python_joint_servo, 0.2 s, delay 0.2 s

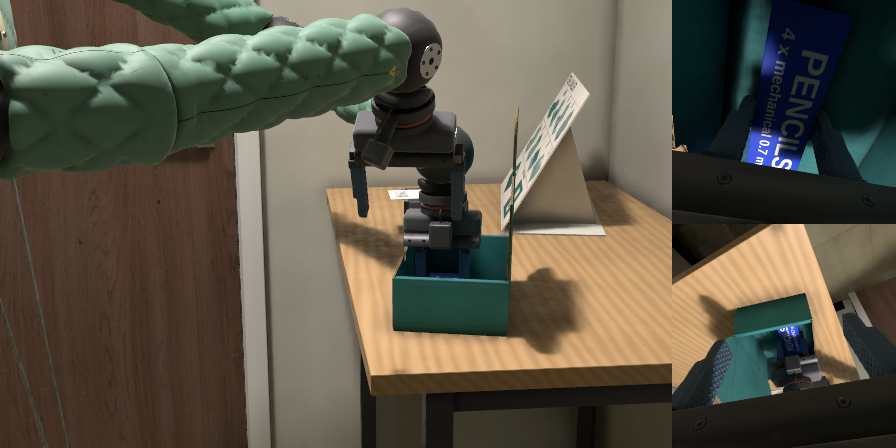R joints 58 43 -69 105 80 -72 -32, 749 -98 210, 2 42 -91, -100 4 0, 100. L joints 57 37 -82 90 63 -78 -39, 779 163 20, 0 0 -100, 100 -5 0, 49. Torso joints 871. Base. Camera 829 -1205 471, -15 96 -25, 99 15 -2
right.servo_j([1.006, 0.749, -1.201, 1.832, 1.393, -1.258, -0.564])
right.gripper.move(0.100)
left.servo_j([0.994, 0.639, -1.430, 1.562, 1.097, -1.353, -0.676])
left.gripper.move(0.049)
torso.move(0.871)
base.move(0.000, 0.000, 0.000)

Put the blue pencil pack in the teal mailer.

left.gripper.move(0.064)
